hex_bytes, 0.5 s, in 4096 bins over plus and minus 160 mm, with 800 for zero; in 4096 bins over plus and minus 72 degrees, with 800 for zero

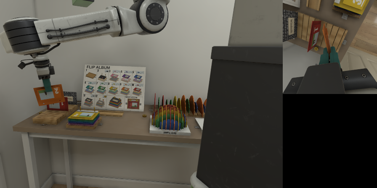R -473 217 874, 2 97 23, 42 20 -89, 7. Base. Camera 372, 1 25 97, 100 -4 0

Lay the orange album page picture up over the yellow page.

99A94B7479549AE39CFFF800800800
